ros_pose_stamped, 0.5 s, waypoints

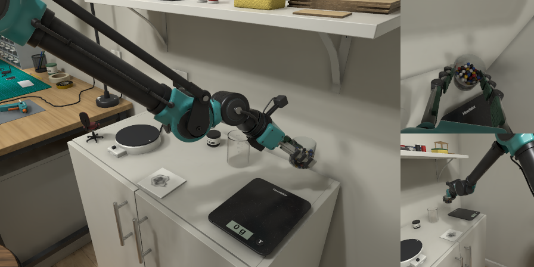R 490 -840 110, 15 -79 -59, -98 -18 0, 58. Camera -173 -559 540, 88 -2 -48, -3 -100 -1
pose: {position: {x: 0.4904, y: -0.8397, z: 0.1104}, orientation: {x: 0.686, y: -0.570, z: 0.349, w: 0.288}}
gripper: {position: 0.0579}

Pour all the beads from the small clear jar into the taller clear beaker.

pose: {position: {x: 0.5261, y: -0.7562, z: 0.1362}, orientation: {x: 0.710, y: -0.539, z: 0.361, w: 0.275}}
gripper: {position: 0.0483}
